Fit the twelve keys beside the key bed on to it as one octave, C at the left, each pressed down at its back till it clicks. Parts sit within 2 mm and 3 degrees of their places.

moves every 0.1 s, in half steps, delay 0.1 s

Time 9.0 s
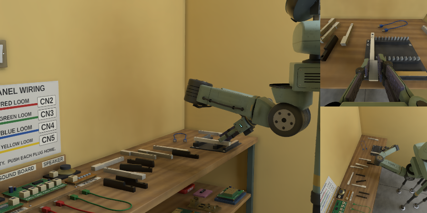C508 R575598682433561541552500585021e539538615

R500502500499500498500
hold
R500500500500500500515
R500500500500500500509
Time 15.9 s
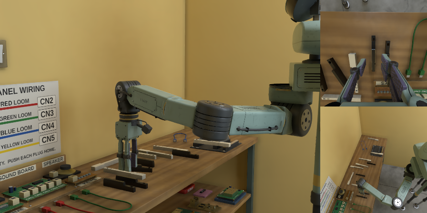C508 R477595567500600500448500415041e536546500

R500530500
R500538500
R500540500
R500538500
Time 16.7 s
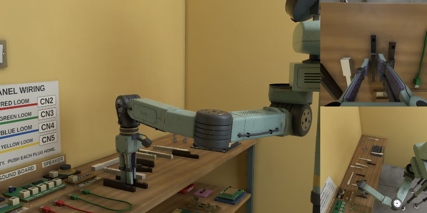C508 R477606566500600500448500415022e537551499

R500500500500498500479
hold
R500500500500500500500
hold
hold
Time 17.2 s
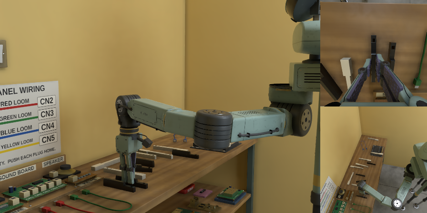C508 R477606566500600500448500414012e537551499

hold
hold
hold
R500490500
R501478502
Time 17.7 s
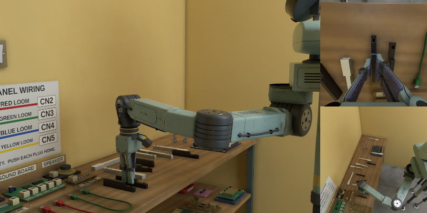C508 R477605566500600500448500414012e537551499

R501452502
R504432505500498500500
R512430517500488500500
R526444538500476500500
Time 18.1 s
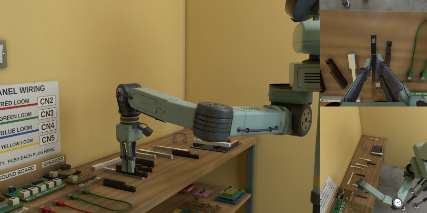C508 R478593568500600500452500412012e536544500

R546468565499458498500
R562488589500442500500
R572498606500432500500
R576500611502428499500
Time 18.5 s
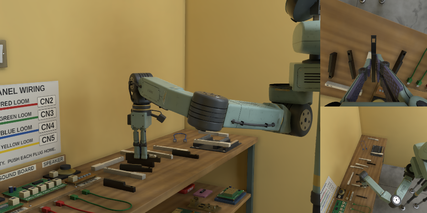C508 R490588586499600499489499401012e532539507

R575500614502426499500
R573500614502426499500
R571500613501426497500
R571502615502424499500
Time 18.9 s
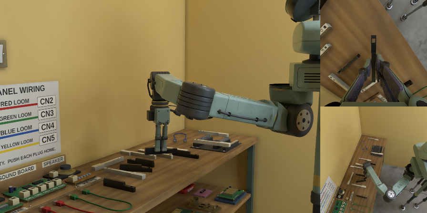C508 R506588610500600499543499410012e525533523

R568500612502424499500
R569500614502424499500
R566500613502424499500
R562500608502424499500
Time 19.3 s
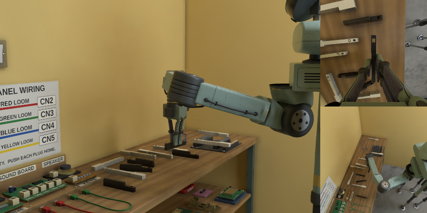C508 R520589634500600499584499445012e521527544

R562498608503424501500e498482606
R563500603503426501500e498504606
R562500601502426499500e506504604
R560500600502424499500e517494604
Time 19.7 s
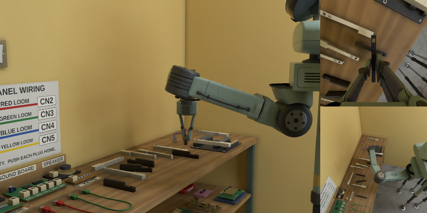C508 R534589657500600499600500498012e521525568

R562500601501424502500
R564500599501424502500
R562500595503426501500e529516596
R564502592502426499500e532524593
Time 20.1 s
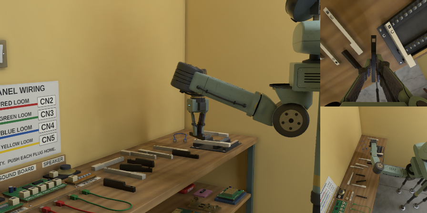C508 R548588678500600499586501551012e527525590

R558508582502432499500e537514583
R552514571503440501500
R535518547503458501500
R521518529502474499500
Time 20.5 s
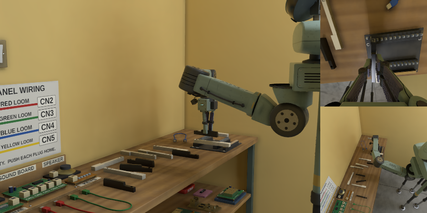C508 R559591693500600500557500582012e535527606

R506512513500488500500
R503508503
hold
hold
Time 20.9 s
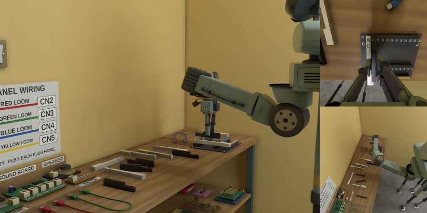C508 R560593694500600500552500585012e536528608

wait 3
R500504500
R498508501502502499500
R497512499
R499514498
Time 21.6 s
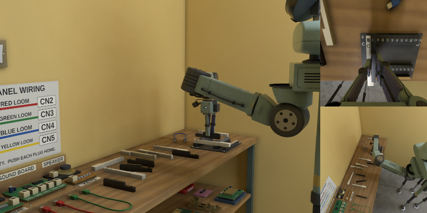C508 R559594694500600500553500585012e535528607

R500514500
R500514500
R500512500
R500512500
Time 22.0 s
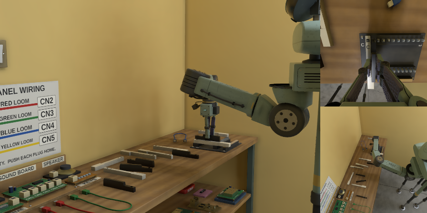C508 R559597694500600501553500585012e535530607

R500508500
R501508502
hold
hold
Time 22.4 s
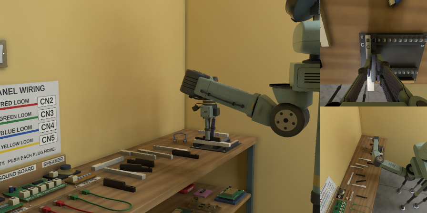C508 R559599694500600500553500585012e535530607

hold
R499502503500502500514
R499502503500502500506
hold
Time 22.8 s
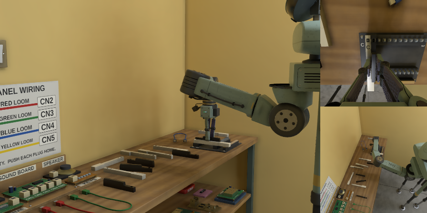C508 R559599694500600500553500585015e535530608

hold
R502494499
R502488499
R498478501
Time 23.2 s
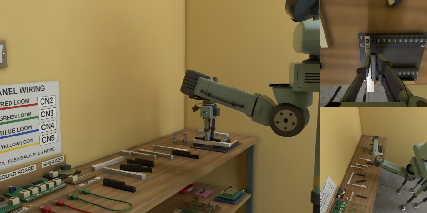C508 R560598695500600500554500584018e535530607

R494470502503500501500
R483476506508500512500
R464488512515498526500
R448500516521498537500e496480482
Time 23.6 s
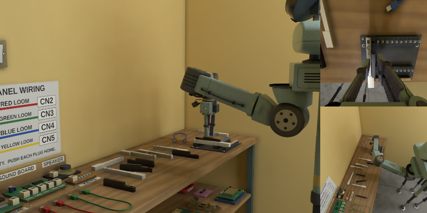C508 R557593695493600505553500585018e535525606

R439506519525500542500e490496482
R447506518524500538500e491498486
R468504511517500524500
R487504505508500512500
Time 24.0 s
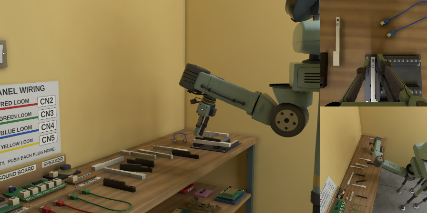C508 R546594699467592520553500585018e534524603

R494508502
R499512503
R500514500
R500514500
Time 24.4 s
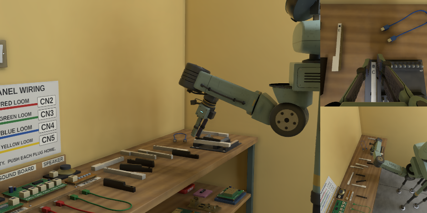C508 R544596700464591522553500585018e534525603

R499518498
R500520500
R501520497
R501516497
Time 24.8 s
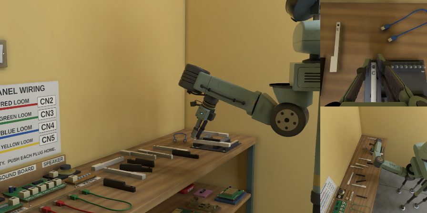C508 R544597700464590523553499585017e533526603

hold
hold
R501506497
R501494497498500501522
R501470497498502501500e501494496
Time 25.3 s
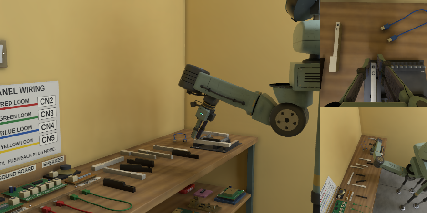C508 R544597699464590523553499585018e534525603

R497448499497506499500e492504490
R486456496497518497500e481512477
R475480494497534497500
R464494489494554496500
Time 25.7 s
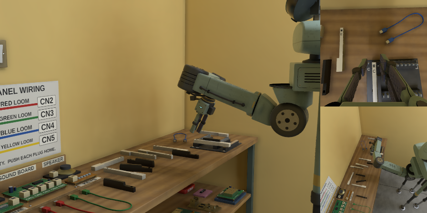C508 R543589699467591525561500580040e530527598

R458498487494568494500
R451500485491576492500
R450502483490580495500
R452502483490582497500
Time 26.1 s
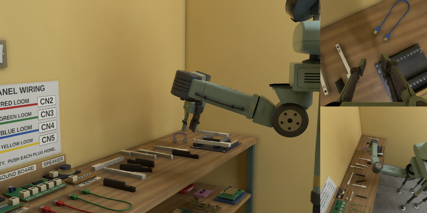C508 R533589696486594531591500541040e524533587

R453502480489582499500
R453502480489582499500
R454502478488582502500
R455502475489580504500
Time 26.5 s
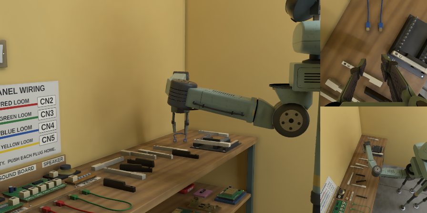C508 R523589692505596526598500481040e522539586

R457502474491580505500
R457504473492580507500
R454502471492580509500
R454502469492580509500
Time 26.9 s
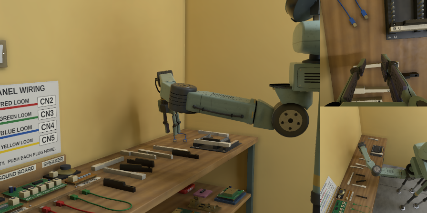C508 R514590686514598514571500430040e523541590

R453502468493580511500
R450502466496582512500
R447502463496582514500
R445502464498580513500
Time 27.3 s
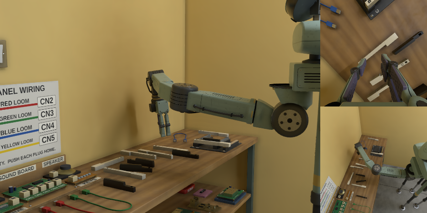C508 R503590679511599503519501402040e524541591

R445502464499580511500
R445508464501576510500
R448512467503570509500
R460516476503554508500
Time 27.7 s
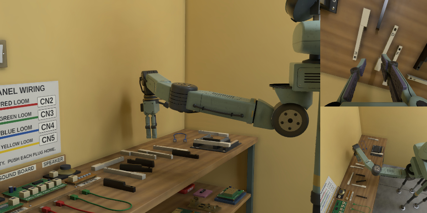C508 R492591671503600499463500407040e522541587

R473516484502536506500
R487512492501518504500
R495508498
R501502502500502500500
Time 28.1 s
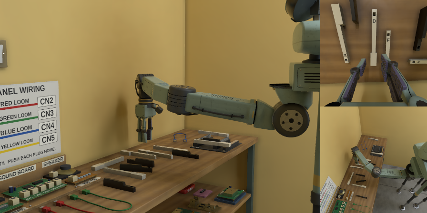C508 R487594668500600500443500418040e521542585

hold
R500500500
hold
hold
R500506500
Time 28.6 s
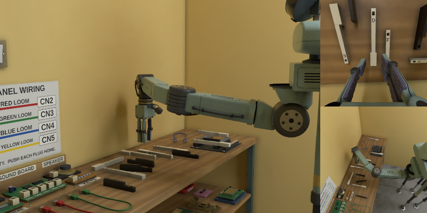C508 R487594668500600500442500418040e521542585

R500516500500500500492
R500530500
R502540499500498500500
R502542499
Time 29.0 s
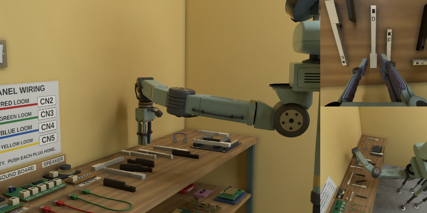C508 R487600668500600500443500418032e520545584

R500536500
R498526501
R498514501
R500504500
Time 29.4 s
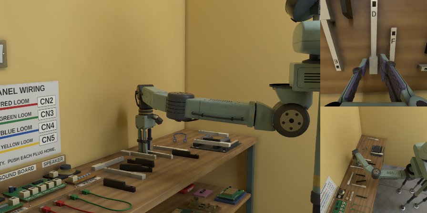C508 R487606668500600500443500418032e520548584

hold
hold
R500500500500500500468
hold
hold
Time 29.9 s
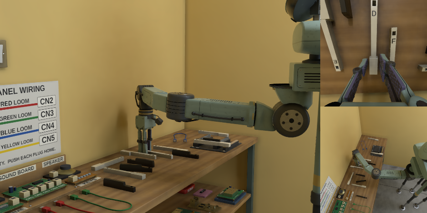C508 R487606668500600500443500418027e520548584

hold
hold
hold
hold
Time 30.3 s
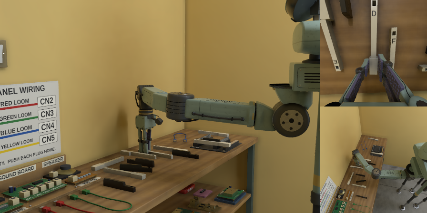C508 R487606668500600500443500418022e520548584

hold
R500492500
R500478500
R500452500
R504430501500498500500
R516428505500488500500
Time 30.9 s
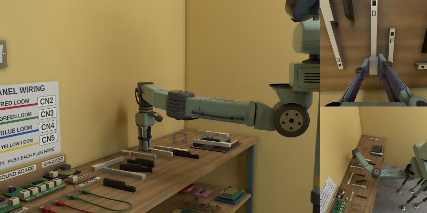C508 R487599668500600500443500418022e521543584

R533442510500474500500
R556466517500452500500
R573488521499436498500
R585498526499424498500
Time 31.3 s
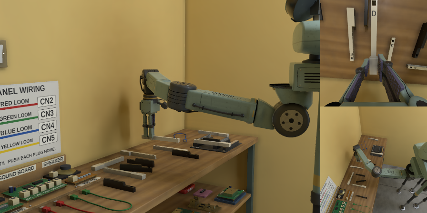C508 R496588671499600500467500406022e521538584

R588500527499418498500
R590500528500414500500
R588500529500414500500
R583502526499416498500
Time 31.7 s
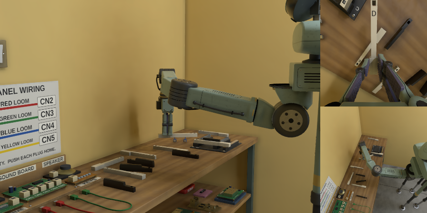C508 R515588676499600500526500403022e523536588

R582500525501416497500
R578500524502416499500
R580500523500414500500
R577500522499416498500e517480526
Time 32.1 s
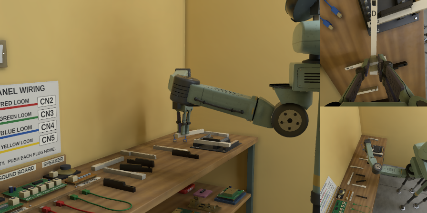C508 R532589682499600500577500437022e526533593

R575500521502416499500e519474523
R575498516502414499500e519478523
R575500514500414500500
R573500511499416498500
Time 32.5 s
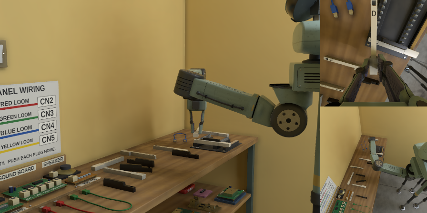C508 R548588686499600500600501494022e530528598

R573500509499416498500
R576500506500416500500
R575502504500418500500
R571508503502422499500e512504523
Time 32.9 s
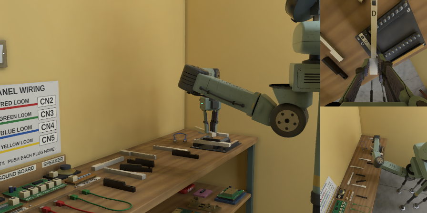C508 R564589688500600500585501553022e535523603

R560514503500434500500e507516521
R540518501499454498500
R527518499499472498500
R510512499500486500500
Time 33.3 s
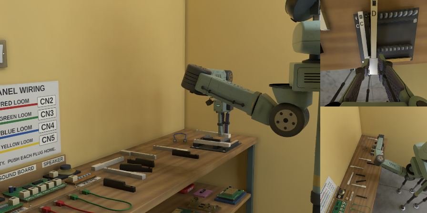C508 R576592688500600500556500583022e536526607

R504506501
R501502502
hold
hold
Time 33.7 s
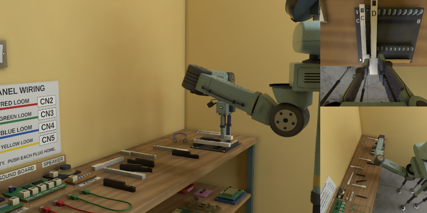C508 R576593688500600500552500585022e537526607

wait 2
R499502498
R499506498502500499500
R500512500
R500516500
R500516500
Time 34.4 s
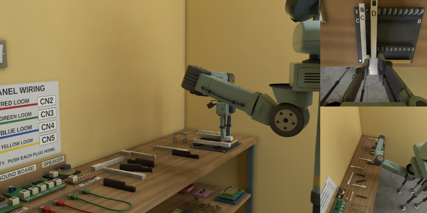C508 R576595688500600500552500585022e536527607

R500514500
R500512500
R500510500
R500508500
